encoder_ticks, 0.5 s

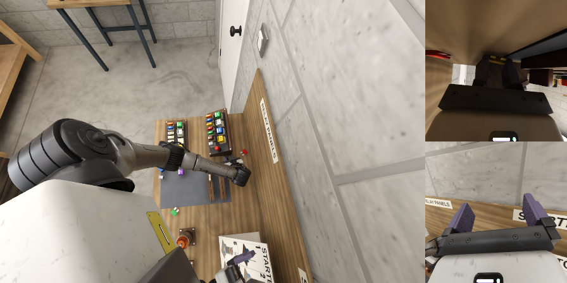R joints -59 -1 -19 135 12 39 138, 196 -156 393, 92 -11 38, -19 -97 17, 94. L joints 15 12 -55 70 -14 -95 123, 395 197 21, 16 65 -74, -96 29 5, 28. Torso joints 585. Base. Head 56 69. Camera 191 47 906, 20 30 -93, 83 -56 0
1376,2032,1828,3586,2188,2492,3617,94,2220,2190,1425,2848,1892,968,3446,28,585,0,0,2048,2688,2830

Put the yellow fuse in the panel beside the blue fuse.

1375,2033,1828,3586,2188,2493,3617,94,2201,2203,1425,2973,1893,852,3455,14,585,0,0,2048,2687,2830
